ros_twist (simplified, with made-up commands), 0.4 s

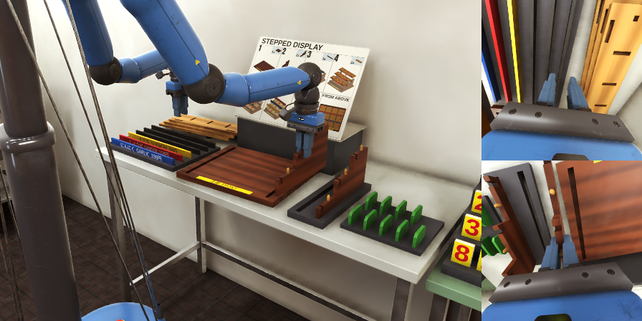R 583 -216 131, 0 -1 -100, -34 94 -1, 12. L 461 364 120, 0 0 -100, 94 33 0, 26. Base. Camera -240 -1192 636, 49 78 -39, 85 -53 0

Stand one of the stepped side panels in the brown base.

right_twist: {linear: {x: -0.086, y: 0.225, z: -0.005}, angular: {x: 0.00, y: -0.01, z: 0.05}}
right_gripper: {position: 0.000}
left_twist: {linear: {x: 0.000, y: 0.000, z: 0.000}, angular: {x: 0.00, y: 0.00, z: 0.00}}
left_gripper: {position: 0.026}
cmd_vel: {linear: {x: 0.000, y: 0.000}, angular: {z: 0.000}}
